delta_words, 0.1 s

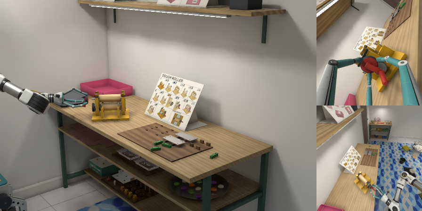R -474 735 2532, 100 6 8, -6 100 2, 50, tips 0 -30 199, 26 16 198, -29 17 198. Base. Camera 1663, 0 29 96, 100 1 0

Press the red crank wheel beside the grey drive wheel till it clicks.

R right 10 up 2 away 11 tipright 1 close 15t499525494i468481487m536478486 B500500500
